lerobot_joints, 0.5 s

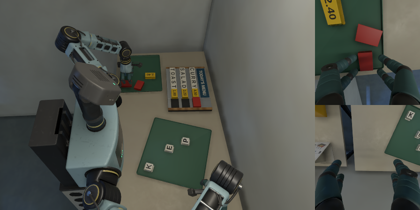R joints 121 60 -96 105 111 -106 -42, 426 -262 302, 0 0 -100, 0 100 0, 112, tips 19 -66 131, 19 66 131, -19 66 131, -19 -66 131. L joints 57 141 -93 125 100 -56 60, 136 544 69, 1 0 -100, -16 -99 0, 46, tips 19 31 131, 19 -31 131, -19 -31 131, -19 31 131. Torso joints 682. Base. Camera 225 -491 1162, 5 60 -80, 100 -8 0
{"right_j1.pos": 120.6, "right_j2.pos": 59.7, "right_j3.pos": -95.8, "right_j4.pos": 105.3, "right_j5.pos": 110.8, "right_j6.pos": -105.8, "right_j7.pos": -42.3, "right_grip.pos": 100, "right_thumb_x.pos": 18.6, "right_thumb_y.pos": -65.9, "right_thumb_z.pos": 131.1, "right_index_x.pos": 18.6, "right_index_y.pos": 65.8, "right_index_z.pos": 131.2, "right_middle_x.pos": -18.6, "right_middle_y.pos": 65.7, "right_middle_z.pos": 131.2, "right_ring_x.pos": -18.6, "right_ring_y.pos": -65.7, "right_ring_z.pos": 131.2, "left_j1.pos": 57.0, "left_j2.pos": 141.4, "left_j3.pos": -93.1, "left_j4.pos": 124.6, "left_j5.pos": 99.5, "left_j6.pos": -55.8, "left_j7.pos": 60.3, "left_grip.pos": 42, "left_thumb_x.pos": 18.6, "left_thumb_y.pos": 31.3, "left_thumb_z.pos": 131.2, "left_index_x.pos": 18.6, "left_index_y.pos": -31.3, "left_index_z.pos": 130.8, "left_middle_x.pos": -18.6, "left_middle_y.pos": -30.7, "left_middle_z.pos": 130.8, "left_ring_x.pos": -18.6, "left_ring_y.pos": 30.8, "left_ring_z.pos": 130.6, "t1.pos": 682.0, "forward.pos": 0.0, "left.pos": 0.0, "turn_left.pos": 0.0}

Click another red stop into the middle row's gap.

{"right_j1.pos": 120.6, "right_j2.pos": 59.7, "right_j3.pos": -95.8, "right_j4.pos": 105.3, "right_j5.pos": 110.7, "right_j6.pos": -105.8, "right_j7.pos": -42.3, "right_grip.pos": 100, "right_thumb_x.pos": 18.6, "right_thumb_y.pos": -65.8, "right_thumb_z.pos": 131.2, "right_index_x.pos": 18.6, "right_index_y.pos": 65.7, "right_index_z.pos": 131.2, "right_middle_x.pos": -18.6, "right_middle_y.pos": 65.7, "right_middle_z.pos": 131.2, "right_ring_x.pos": -18.6, "right_ring_y.pos": -65.7, "right_ring_z.pos": 131.2, "left_j1.pos": 56.9, "left_j2.pos": 141.9, "left_j3.pos": -96.4, "left_j4.pos": 122.8, "left_j5.pos": 99.7, "left_j6.pos": -53.7, "left_j7.pos": 62.4, "left_grip.pos": 42, "left_thumb_x.pos": 18.6, "left_thumb_y.pos": 31.3, "left_thumb_z.pos": 131.3, "left_index_x.pos": 18.6, "left_index_y.pos": -31.6, "left_index_z.pos": 130.9, "left_middle_x.pos": -18.6, "left_middle_y.pos": -30.3, "left_middle_z.pos": 130.8, "left_ring_x.pos": -18.6, "left_ring_y.pos": 30.5, "left_ring_z.pos": 130.6, "t1.pos": 682.0, "forward.pos": 0.0, "left.pos": 0.0, "turn_left.pos": 0.0}
